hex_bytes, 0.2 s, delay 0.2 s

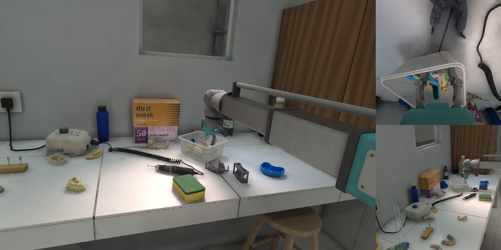R 99 322 834, -5 100 8, -82 0 -58, 36. Camera 377, 2 27 96, 100 -6 0

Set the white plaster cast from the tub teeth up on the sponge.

7F48016FF8008008009B3
